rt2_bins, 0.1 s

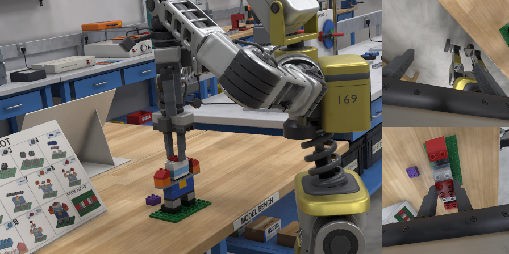R 369 -98 160, 1 0 -100, -83 55 0, 31. L 310 290 380, 0 0 -100, 0 -100 0, 110. Base. Camera 144 1558 628, 10 -97 -23, -99 -9 -8

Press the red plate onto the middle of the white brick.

0 128 128 129 128 128 128 131 128 128 128 128 128 128 0 128 128 128
